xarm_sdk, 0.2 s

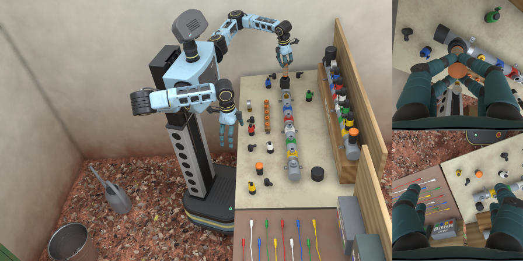R 351 -318 389, 0 0 -100, 0 100 0, 112, tips 19 -66 131, 19 66 131, -19 66 131, -19 -66 131. L 372 424 227, 1 1 -100, 72 -70 0, 0, tips 19 8 129, 19 -8 129, -19 -8 129, -19 7 130. Base. Camera 828 -1234 1380, -43 61 -67, 89 41 -20
right.set_servo_cartesian([350.8, -318.3, 389.1, 180.0, -0.1, -180.0])
right.set_gripper_position(850)
right.move_thumb(18.6, -65.9, 131.2)
right.move_index(18.6, 65.7, 131.2)
right.move_middle(-18.6, 65.7, 131.2)
right.move_ring(-18.6, -65.7, 131.2)
left.set_servo_cartesian([372.0, 424.4, 227.2, -179.9, -0.7, 45.9])
left.set_gripper_position(0)
left.move_thumb(19.1, 7.6, 129.3)
left.move_index(18.6, -8.2, 129.4)
left.move_middle(-18.6, -7.9, 129.3)
left.move_ring(-18.6, 7.2, 130.0)
base.move(0.0, 0.0, 0.0)

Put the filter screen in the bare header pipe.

right.set_servo_cartesian([351.0, -318.0, 389.1, 180.0, -0.1, -180.0])
left.set_servo_cartesian([369.4, 421.8, 224.8, -179.7, 0.1, 45.5])
left.move_thumb(18.6, 1.9, 126.8)
left.move_index(18.6, 3.4, 123.9)
left.move_middle(-18.6, 3.3, 123.9)
left.move_ring(-18.6, -6.3, 123.3)
base.move(-0.1, 0.0, 0.0)
